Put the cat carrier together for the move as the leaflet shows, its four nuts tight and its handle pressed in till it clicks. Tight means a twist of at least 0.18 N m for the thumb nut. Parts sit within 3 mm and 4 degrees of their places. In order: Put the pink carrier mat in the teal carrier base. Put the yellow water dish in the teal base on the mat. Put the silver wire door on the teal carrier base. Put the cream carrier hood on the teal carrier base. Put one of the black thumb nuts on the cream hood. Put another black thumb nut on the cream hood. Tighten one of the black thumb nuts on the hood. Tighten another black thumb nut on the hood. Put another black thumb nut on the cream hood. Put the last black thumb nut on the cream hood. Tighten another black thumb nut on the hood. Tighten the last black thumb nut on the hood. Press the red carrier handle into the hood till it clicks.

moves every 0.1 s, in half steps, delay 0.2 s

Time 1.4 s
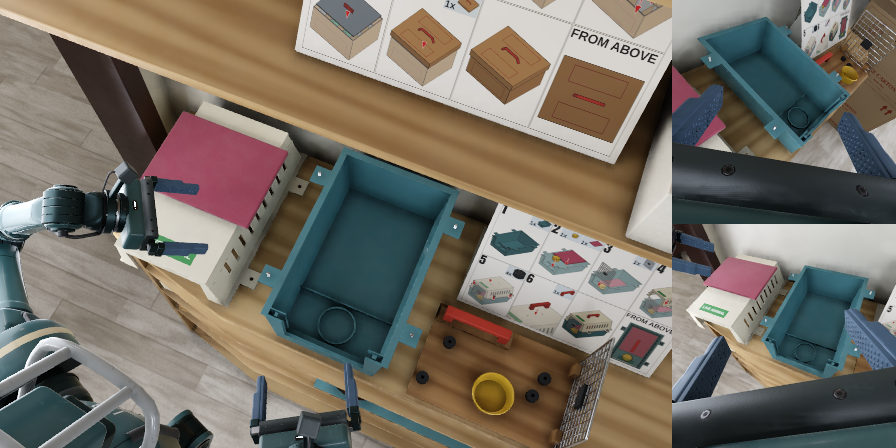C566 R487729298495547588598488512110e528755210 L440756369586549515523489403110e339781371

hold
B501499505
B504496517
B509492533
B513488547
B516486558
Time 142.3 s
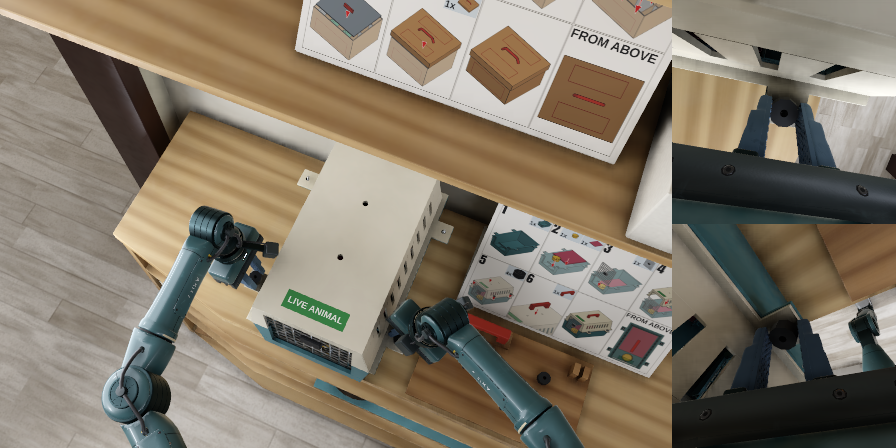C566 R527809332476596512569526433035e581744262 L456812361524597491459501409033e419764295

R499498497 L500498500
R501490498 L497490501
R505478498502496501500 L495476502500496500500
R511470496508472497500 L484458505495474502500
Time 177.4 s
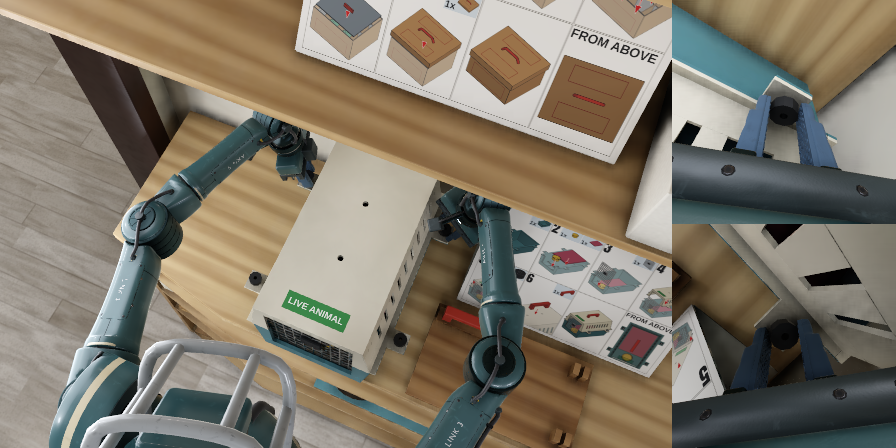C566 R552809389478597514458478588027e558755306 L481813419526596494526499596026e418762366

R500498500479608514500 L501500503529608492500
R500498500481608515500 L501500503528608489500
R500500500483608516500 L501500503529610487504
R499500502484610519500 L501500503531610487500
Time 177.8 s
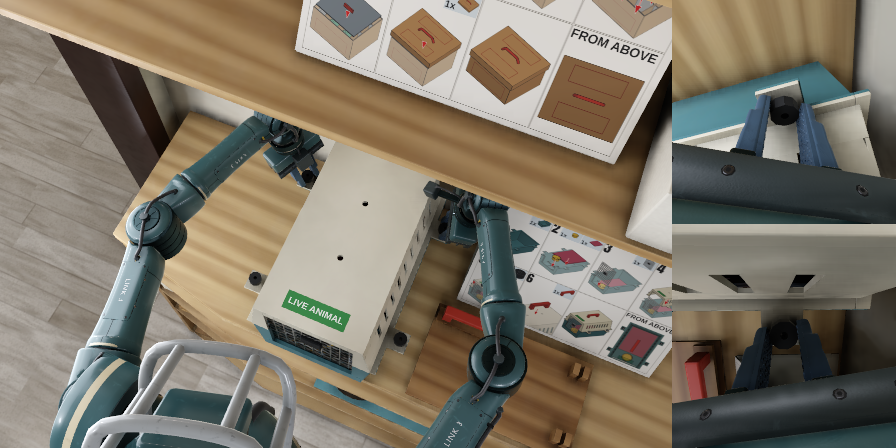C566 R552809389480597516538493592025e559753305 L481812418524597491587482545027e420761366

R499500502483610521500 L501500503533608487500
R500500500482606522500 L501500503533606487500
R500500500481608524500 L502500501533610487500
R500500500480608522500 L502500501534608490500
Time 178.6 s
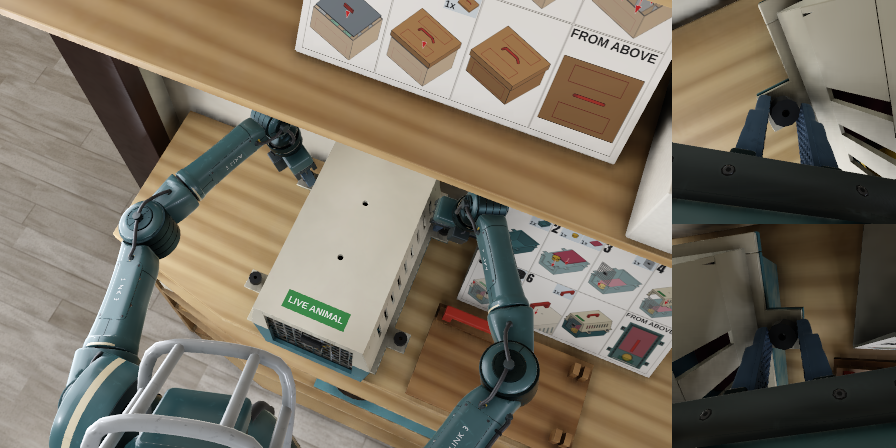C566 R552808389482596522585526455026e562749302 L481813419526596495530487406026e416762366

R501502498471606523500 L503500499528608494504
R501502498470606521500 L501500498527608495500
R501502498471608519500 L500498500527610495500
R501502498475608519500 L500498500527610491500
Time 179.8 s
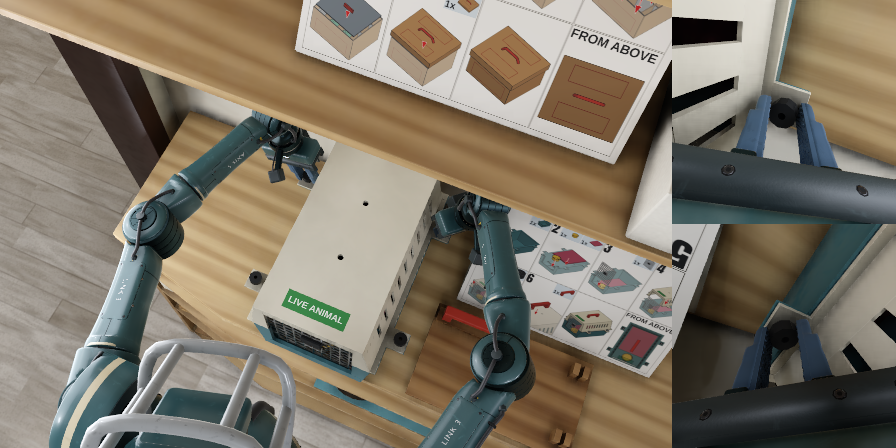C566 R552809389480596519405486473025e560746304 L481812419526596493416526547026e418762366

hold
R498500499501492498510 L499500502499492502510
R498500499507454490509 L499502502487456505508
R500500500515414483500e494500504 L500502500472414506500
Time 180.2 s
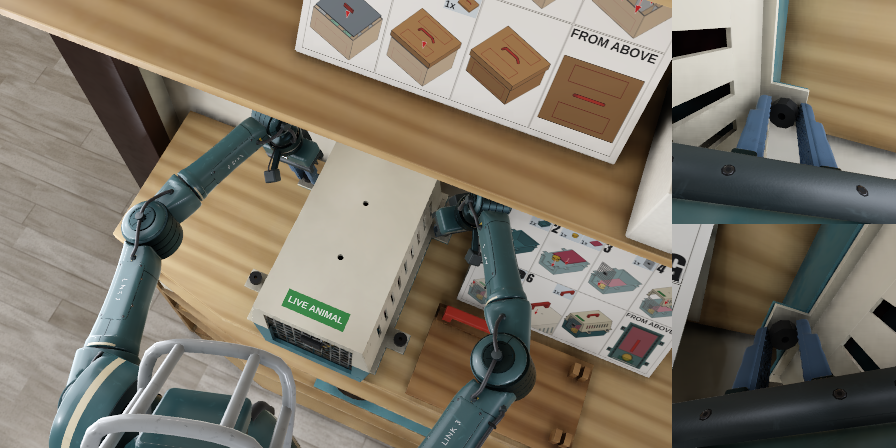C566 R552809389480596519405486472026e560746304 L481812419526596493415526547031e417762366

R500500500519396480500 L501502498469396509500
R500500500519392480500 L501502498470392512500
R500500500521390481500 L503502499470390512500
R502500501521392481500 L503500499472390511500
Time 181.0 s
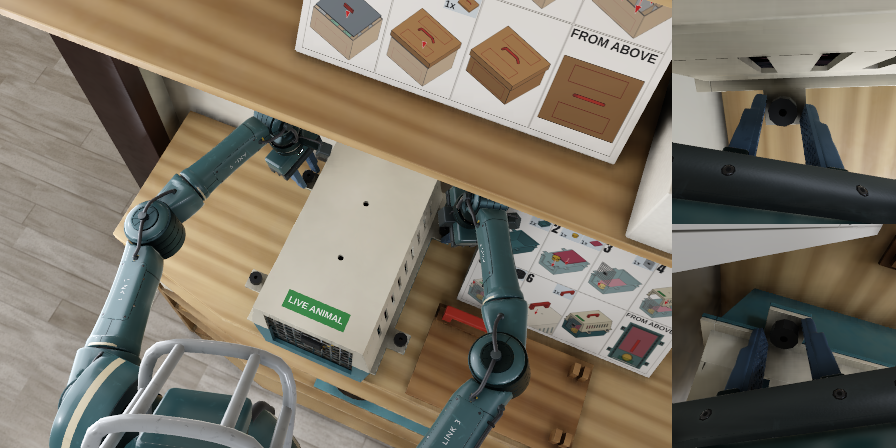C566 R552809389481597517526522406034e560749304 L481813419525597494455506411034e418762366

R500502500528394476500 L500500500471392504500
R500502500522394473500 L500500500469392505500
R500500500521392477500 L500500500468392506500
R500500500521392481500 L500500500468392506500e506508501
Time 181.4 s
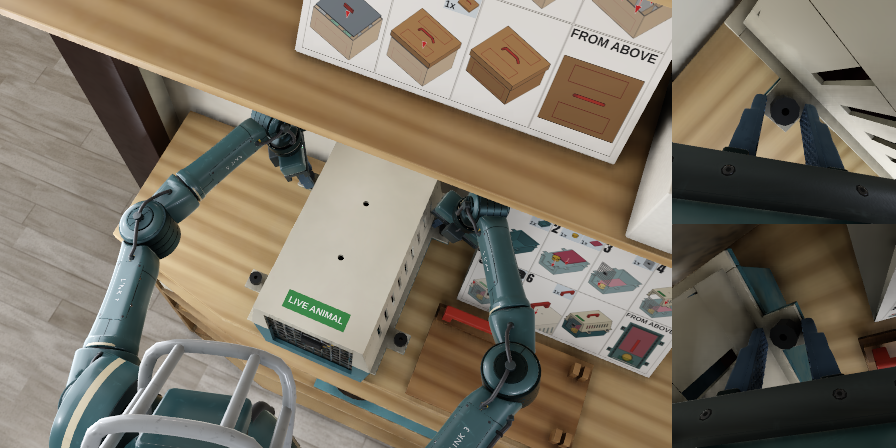C566 R552809389482596522588525460034e563750301 L481813419527596495535485407034e416762366

R500500500521394481500 L502500501467392508500
R500500500518394478500 L500502500466394510500
R499500502518392478500 L500502500466392510500
R499498502517392479500 L500502500468392511500
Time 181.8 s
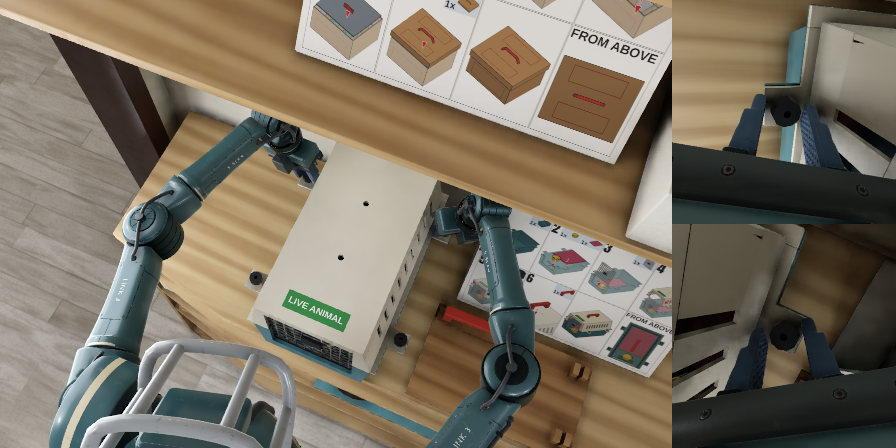C566 R552809389480596520591510540034e562752302 L481813419526596493590473467034e418763366

R500500500517390479500 L501502498470392512500
R500500500518390482500 L502500496471390513500
R502500501517390484500 L501500498473390509500
R500500500519390485500 L500500500474390507500
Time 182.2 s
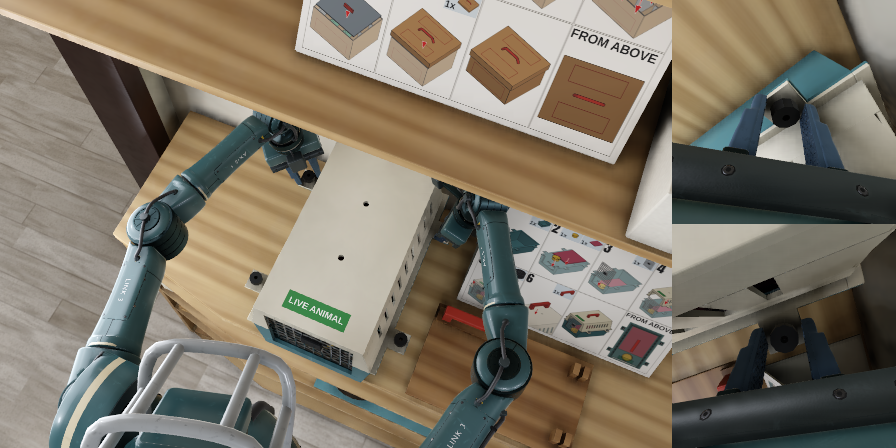C566 R552809389480597516534491594034e560754304 L481813419524597492586482549034e420762366

R500500500521392488500 L499502502472392506500
R500500500523392489500 L500500500472390506500
R500502500527392487500e506498496 L500500500473392505500
R500500500528400485500 L500500500474400503500
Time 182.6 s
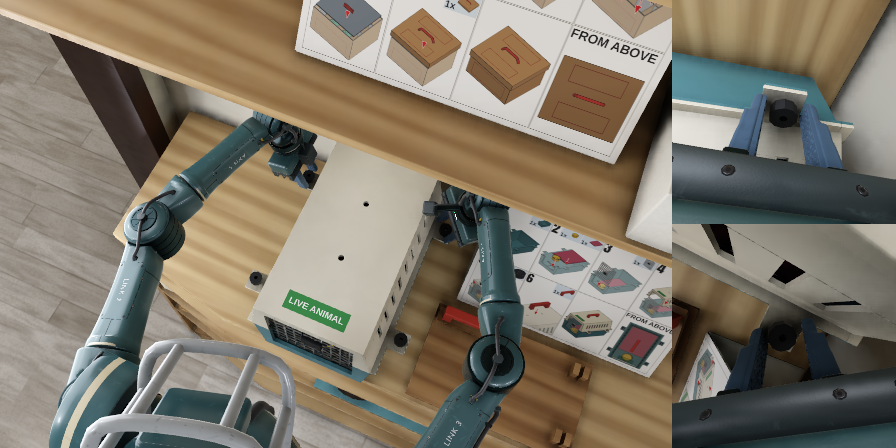C566 R552809389477596514453477585034e558756306 L481813419525597494521500598034e418763366

R500498500517438488500 L500500500482436500500
L500500500493476501500
hold
R500500500500500500500
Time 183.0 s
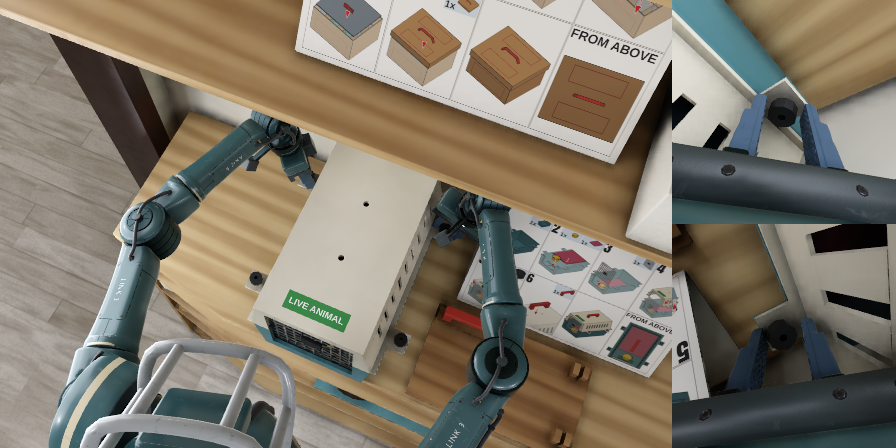C566 R552809389478596516418473550034e559755305 L481813419527596495473512595034e416763366

hold
R500500500499508502486 L501500498503508499486
R500500500487546507500 L501500498513546497500
R500500500477584515500 L500500500523586498500
R497500501474602516500 L499500502527604495500
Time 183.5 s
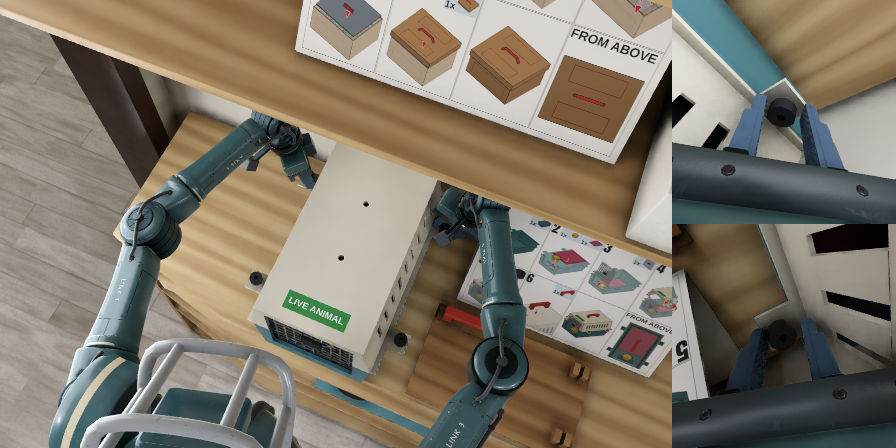C566 R552809389478596516422473556027e559755305 L481813419527596495480511597029e416763366

R497498501476608513500 L500500500527608495500
R497498501477610511500 L500500500528610494500
R497498501479608514500 L500500500527610491500
R497498501483608516500 L500500500528608489500
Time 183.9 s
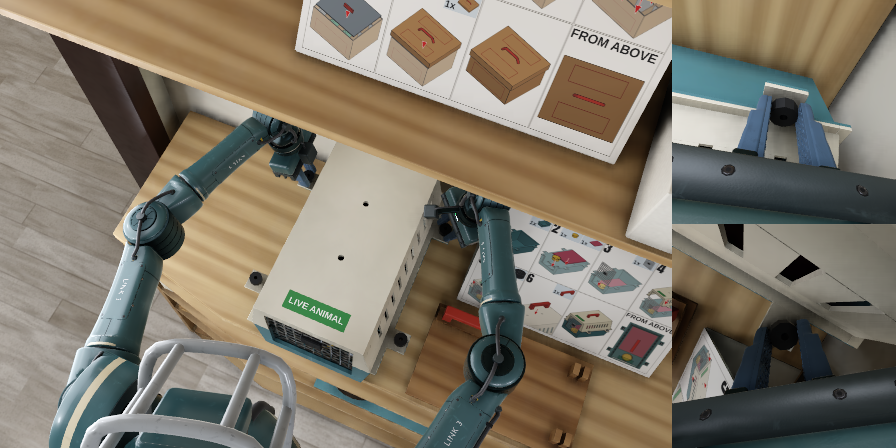C566 R552809389479597514487483598025e558754305 L481813419524597493554492584025e419762366

R500498500485608517500 L501502503529608487500
R500498500484608519500 L501502503530608488500
R500500500483606521500e511488492 L501502503533606487500
R500500500482606522500 L501502503533606487500
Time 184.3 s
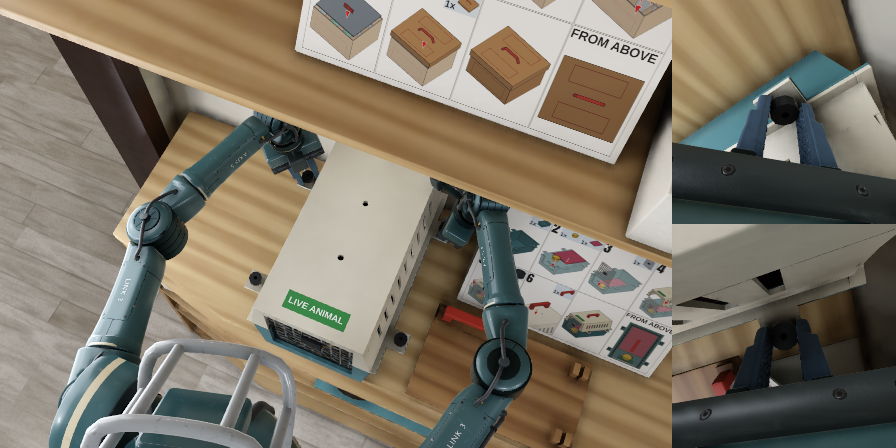C566 R552809389480596518564499577024e561753303 L481813418525596491596477514026e420762366

R498502499481606524500 L501502503535608488500
R500502500479610523500 L501502503534610490500
R498502499479608521500 L501502503533608492500
R498502499479608523500 L501500503533608492500
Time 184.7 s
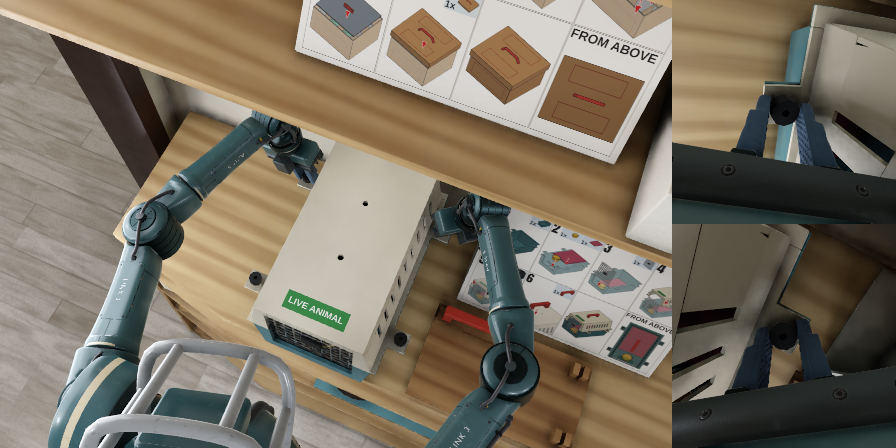C566 R552809389481596522598518506026e563751302 L481813419526596494572476435026e417762366

R498502499479608528500 L502500501532608494500
R500502500475608528500 L502502501531608495500
R500502500471606523500 L502502501529608496500
R500502500470606521500e475488519 L502502501527610495500
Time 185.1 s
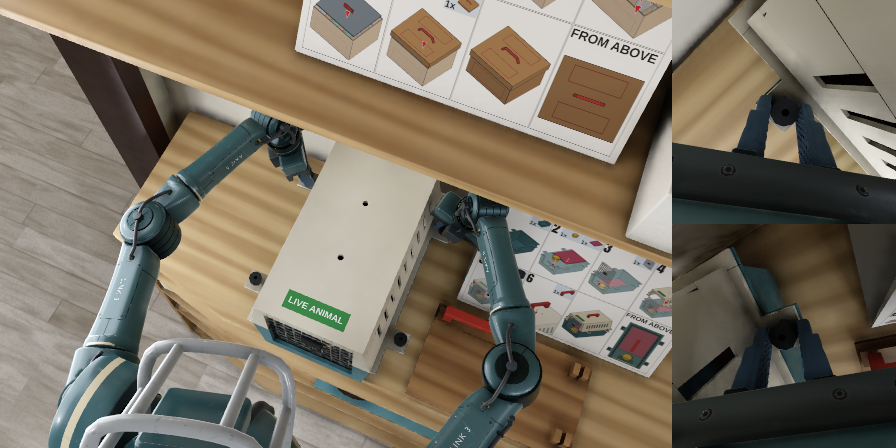C566 R552809389481596522566529431026e562750302 L481812419526596495500494400025e417762366

R500502500471608519500 L502500501526610493500
R500502500475608519500 L502500501527608491500
R500500500479608519500 L500500500528608489500
R500500500481608520500 L499502502529610487500
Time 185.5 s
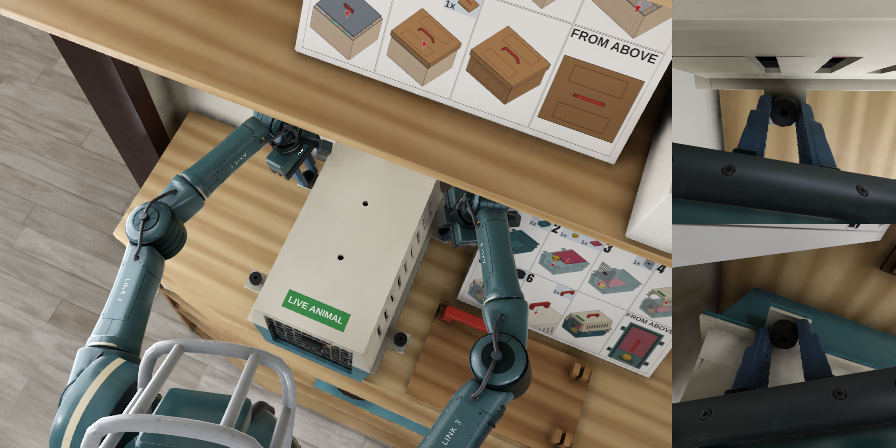C566 R552809389481597516491515402025e558748305 L481813419524597492428513432025e420762366

R501502498481608520500 L501502503529608486500
R501502498479608521500 L501502503533608487500
R501502498478602522500 L501502503535602488500
R500502500486562515500 L501502503521562493500
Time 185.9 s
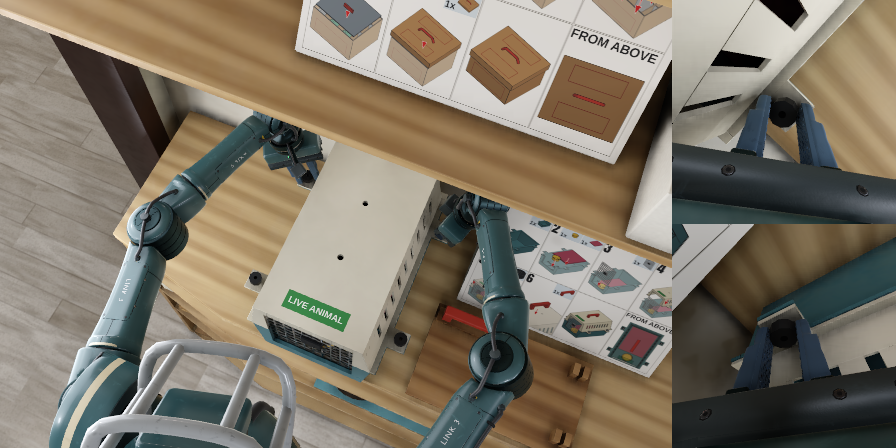C566 R552808389481596519421496439024e559746304 L481812418526596491404526510026e419762366

hold
R499500502499504502500 L501502503500504500500
L501502503500500500500
hold
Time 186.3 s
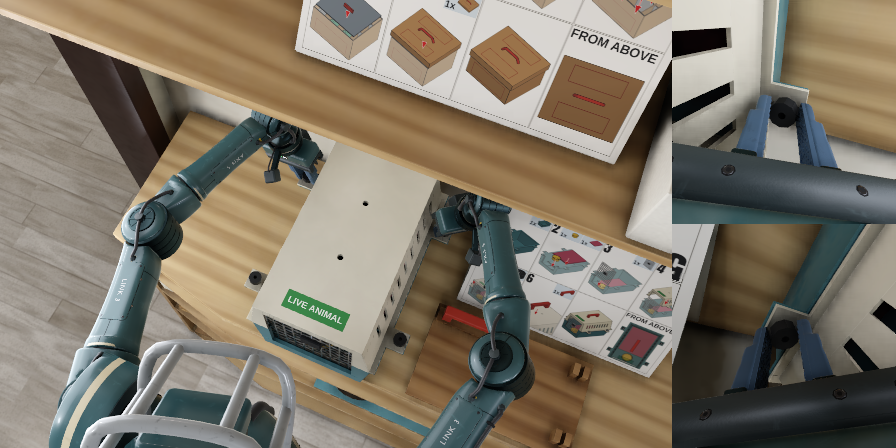C566 R552809389479596519405485473026e559746304 L481813419526596493417526548026e418762366

hold
L500500500500500500500
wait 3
R500500500508460493510 L502502501487458503510
R500502500517420484508 L502502501474416507508
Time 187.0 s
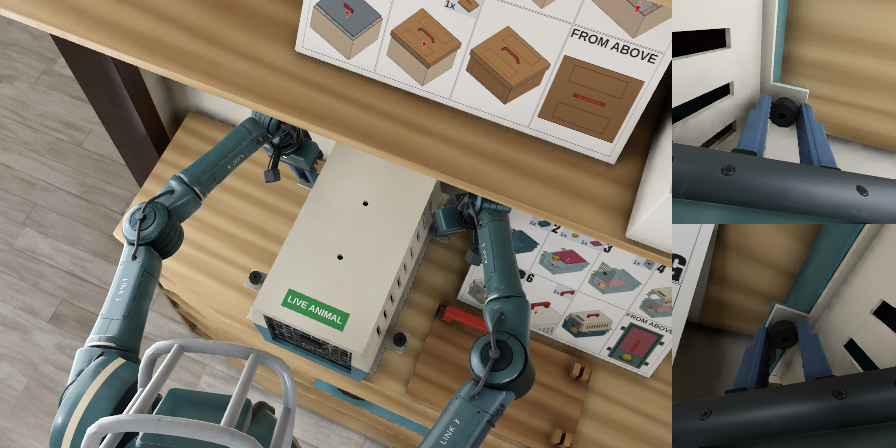C566 R552809389479596518405485473026e559746304 L481813419526596493417526549026e418762366

R500502500518406482500 L500502500471402510500
R500500500516404481500 L501502498471402510500
R500500500518404482500 L501502498473404509500
R500500500518404482500 L501502498475402510500
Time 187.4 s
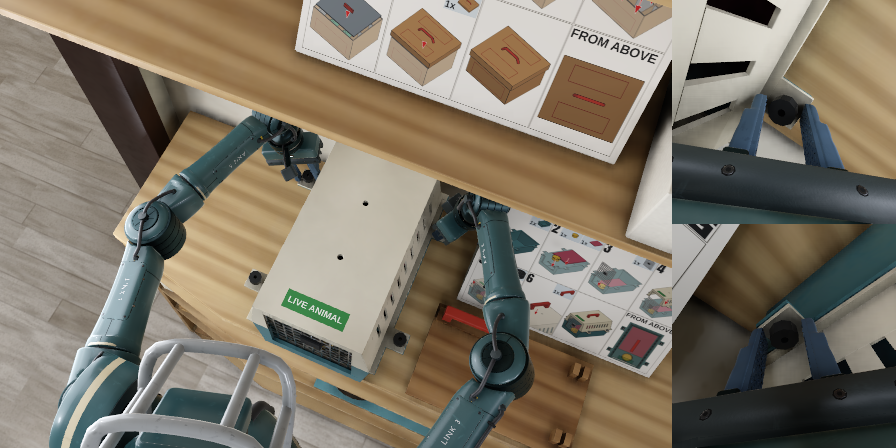C566 R552809389480597517434500425034e559748305 L481812419525596492404524490034e419762366

R502500501517404484500 L501502498476400508500
R502500501521404484500 L501502498477400506500
R500500500526404484500 L500502500475400505500
R501500498529406483500 L499500502476400504500
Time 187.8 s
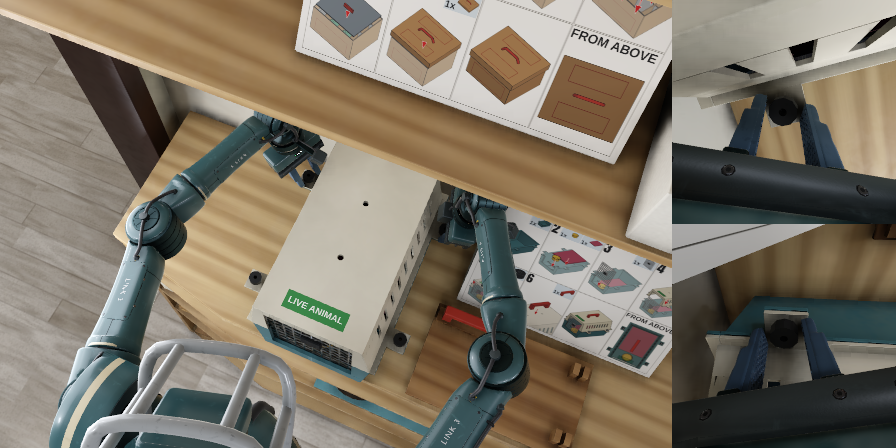C566 R552809389481597516501517401034e559749305 L481813419525597493436511424034e418762366

R500500500527404482500 L502500501474400503500
R500502500523412480500 L500500500476408504500
R499502502514444485500 L500500500483442503500
hold
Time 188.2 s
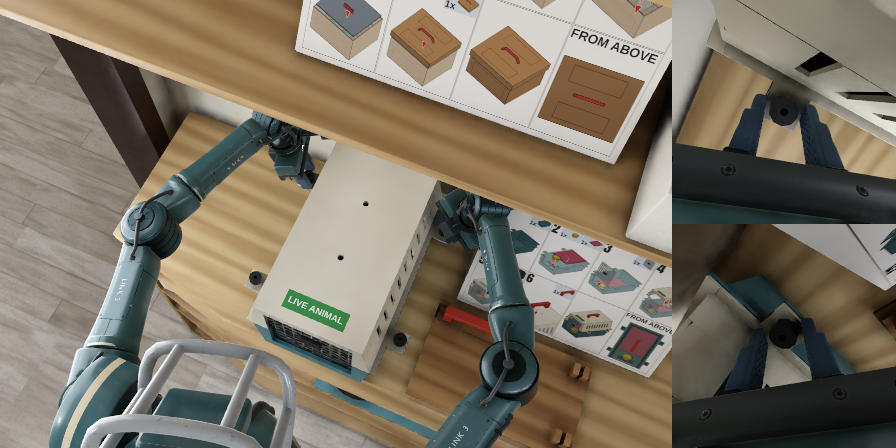C566 R552809389481596522567529432034e563750301 L481813419526596495506493400034e417762366

hold
L502500501500500500500
hold
R499500502499506502480 L500500500503506499480
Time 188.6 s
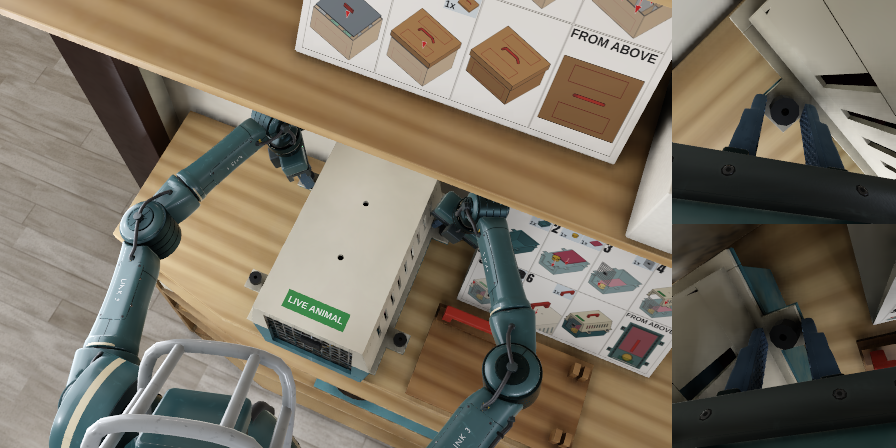C566 R552809389482596523578528445034e563750301 L481813419526596495522489403034e417762366

R500502500490538511500 L500500500512542499500
R500502500481574520500 L500502500521578497500
R499502502475590519500e479490514 L500500500524596496500
R497502501474590516500 L500500500522596495500
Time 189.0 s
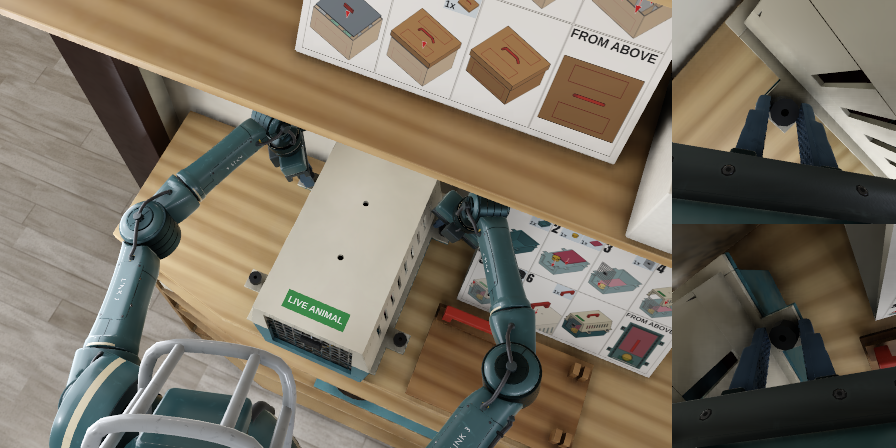C566 R552809389481596522565529429028e562750302 L481813419526596495501494400025e417762366

R498500499480568513500 L500500500518572495500
R498500499488544510500 L500498500513546495500
R502500501506480496500 L500500500495478502500
R502500501
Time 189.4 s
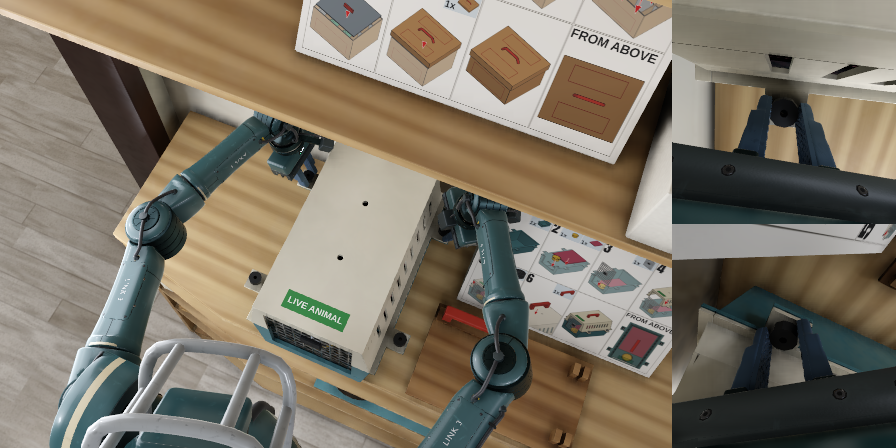C566 R552809389481597516513519403026e559749305 L481813419525597493445508417024e419762366

hold
hold
R500500500501498498500
R500500500500504500500 L499500502503504499500
R498500499496514503500 L499500502506516496500
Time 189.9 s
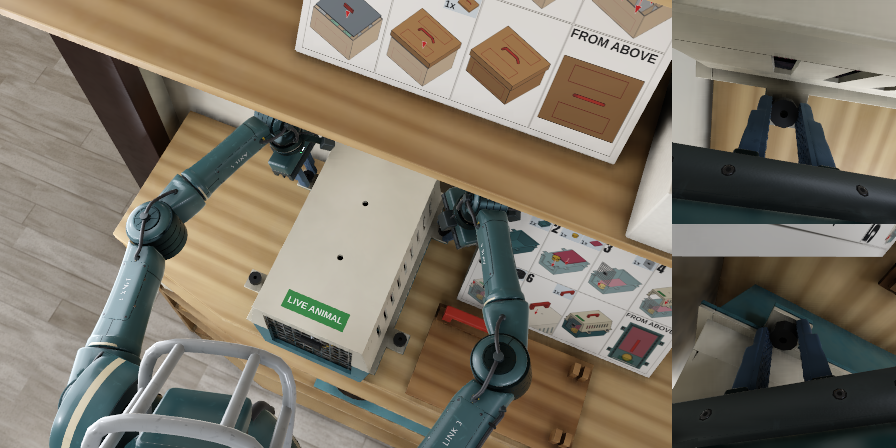C566 R552809389481597517525522406025e559749304 L481813419524597493455504411024e419762366

R498502499496518503500 L499500502508518497500
L499500502505510498500
R500502500499506502500
hold
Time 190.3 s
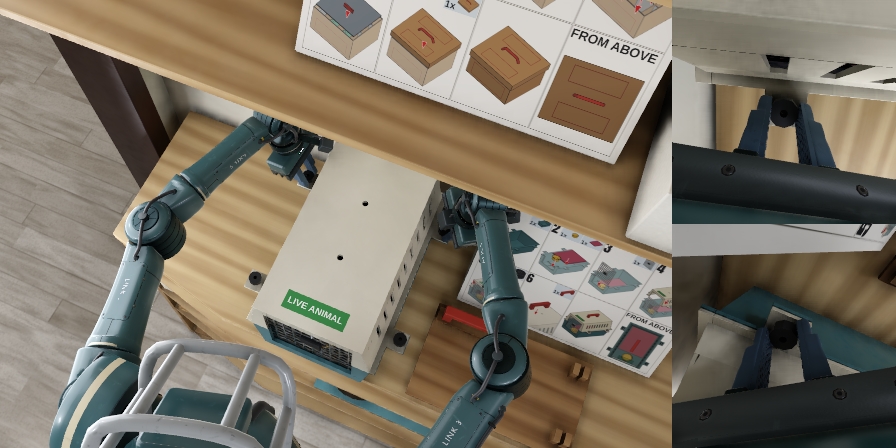C566 R552809389482597517517520404025e559749304 L481813419525597493448507415024e419762366

L499500502503502499500
L499500502504508500500
L500500500507518499500
L499500502508520497500
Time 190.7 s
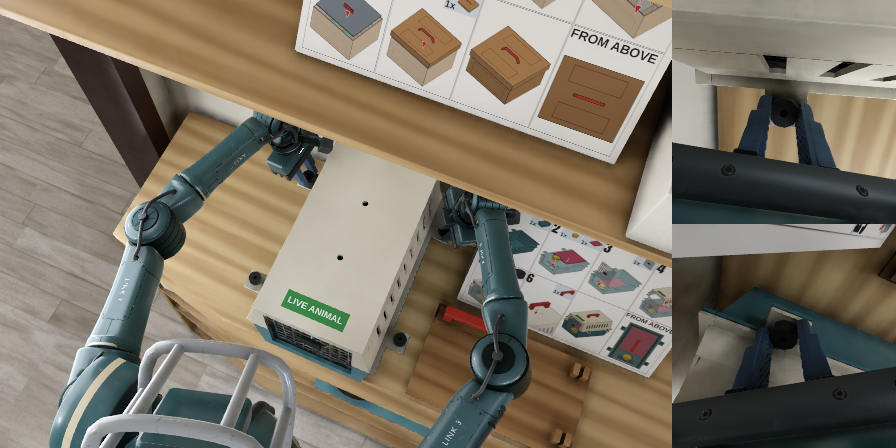C566 R552809389482597517516520403025e559749304 L481813419525597493448507415024e419762366

hold
L499500502503506499500
hold
hold
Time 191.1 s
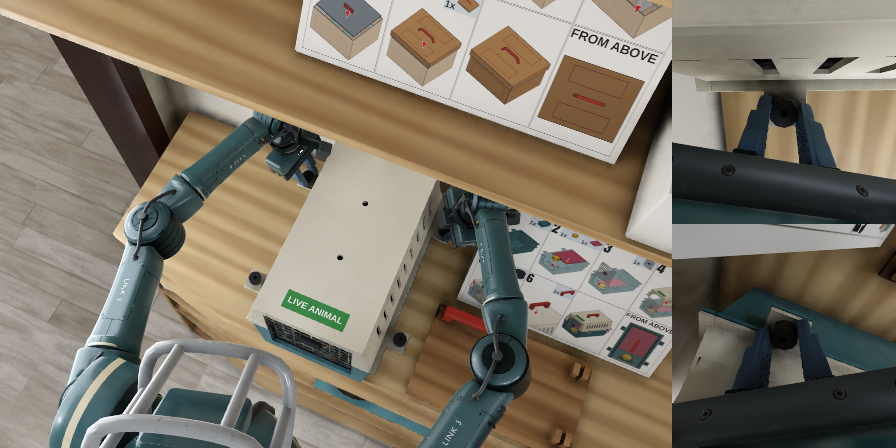C566 R552809389482597517516520403025e559749304 L481813419525597493440510420024e419762366

R500502500500500500510 L499500502503502499510
R500502500500500500509
hold
hold
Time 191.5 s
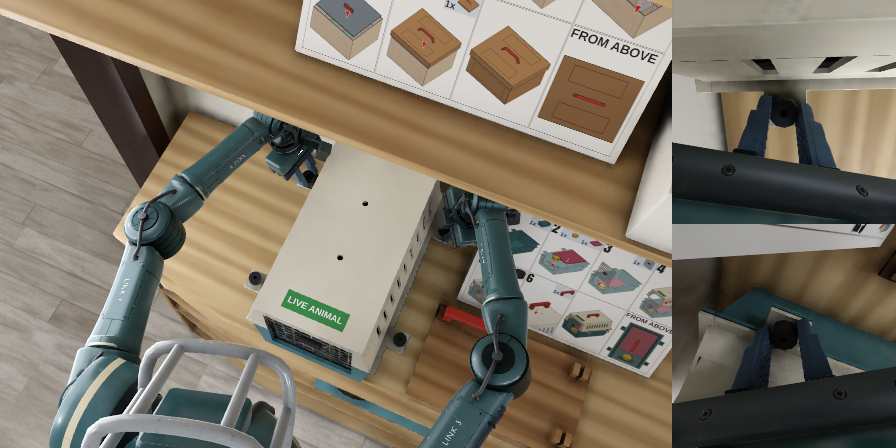C566 R552809389482597517516520403034e559749304 L481813419525597493439510421031e418762366

R500494500 L500496500
R504484497 L497486501
R507472495504484497500 L487464503495484502500
R511462492510454494500 L474440507487454503500
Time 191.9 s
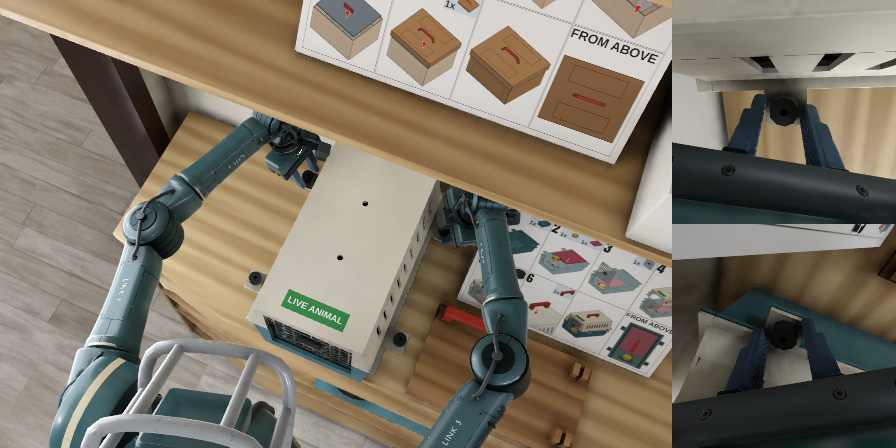C566 R552808389482597517516520403034e560748304 L481812419525597494439511421034e418761366

R513458491514428489500 L464426505483430503500
R515460492517410484500 L456426494483420498500
R513466491517410484500 L451440478488428492500
R513470491516418486500 L449456463495442487500
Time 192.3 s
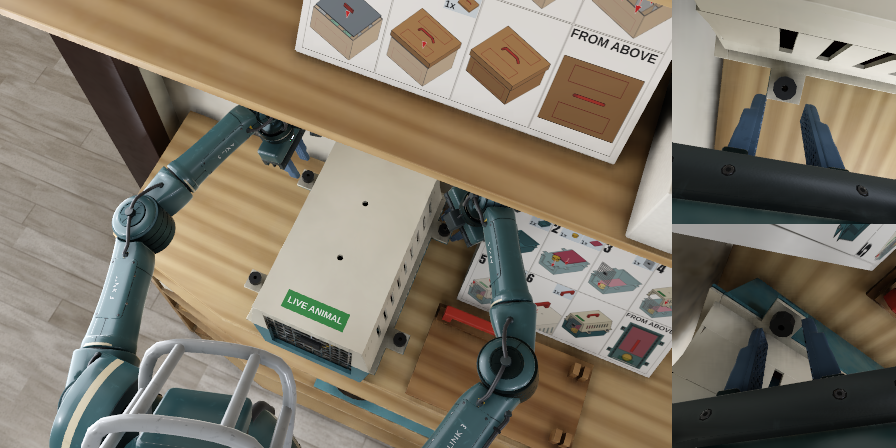C566 R555800387481597517553524419034e562745302 L475799420526596495473502404034e409756367

R513472493514428489500 L452470452502456483500
R512478488514430489500 L451472442505458480500
R514484480517428488500 L443470434507456477500
R516490468520428492500 L436468426508454475500
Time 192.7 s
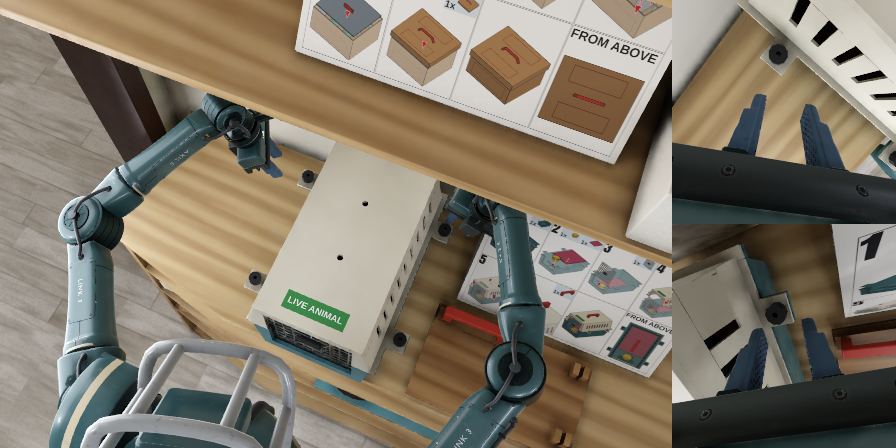C566 R558794385481597517591524467034e564743299 L464790411537593507515502401034e383757363

R519504453523434498500 L433466420511450474500
R520518441524438501500e562516426 L433466420511450474500
R522526433525440504500e558520419 L439468429510456476500
R521528430524444505500 L454478448507468481500
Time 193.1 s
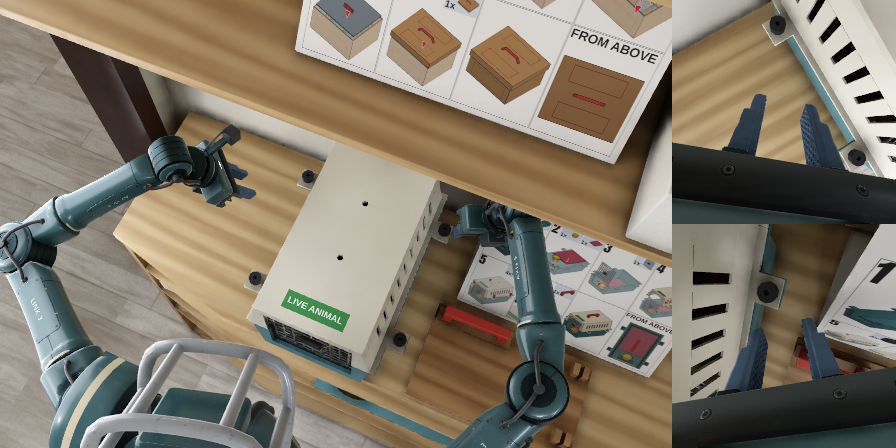C566 R561793377476595522596519520034e575745287 L450782395547583530550503413034e356757348

R522530428524444505500 L478490473503482490500
R521528430525444504500
R522530428524444505500
R521530430524446505500
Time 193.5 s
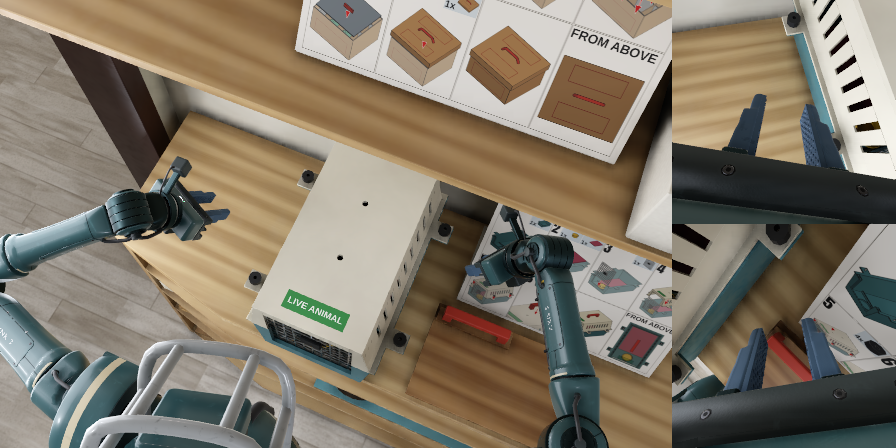C566 R566799361463589526577514562034e585752269 L442778385548576543567500425034e347756339

R520534434522450504500
R516544445519458503500
R510562467510474503500
R504570484504486502500
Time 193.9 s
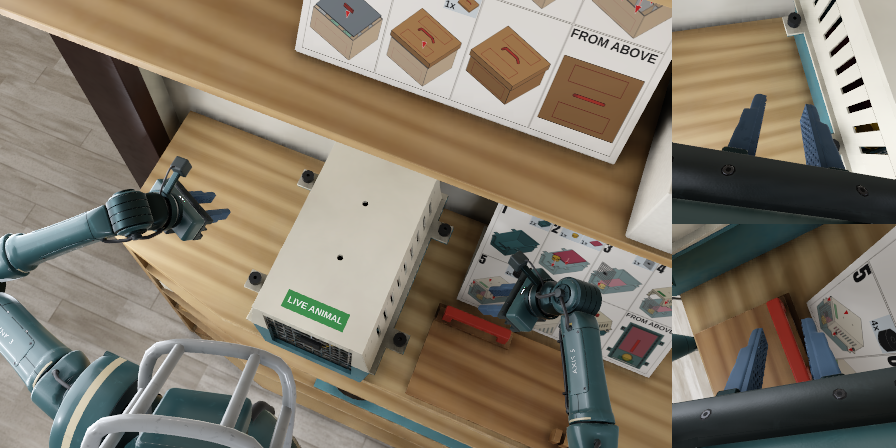C566 R571807346451583525547502588034e588758257 L442778386548576543566500425034e347756339

R501562494
R501542498
R500518500
R500504500
